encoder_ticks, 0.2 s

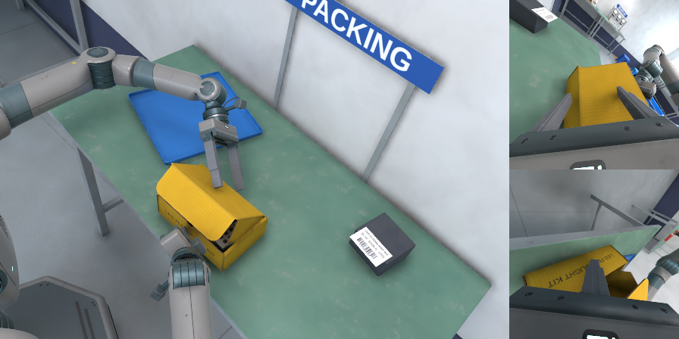R joints 101 59 -107 133 -92 29 58, 509 -92 856, 24 75 -62, -37 66 66, 0. L joints 84 30 -79 81 138 -59 -12, 656 -38 921, -17 -88 -44, -67 -22 71, 110. Torso joints 521. Base. Camera 308 -636 1827, 37 52 -77, 89 -45 12
3200,2722,825,3558,1001,2374,2704,0,3000,2391,1149,2971,3614,1378,1909,110,521,0,0,2048

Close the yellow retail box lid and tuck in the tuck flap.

3200,2716,827,3553,987,2376,2726,0,2999,2389,1150,2965,3618,1373,1911,110,521,0,0,2048
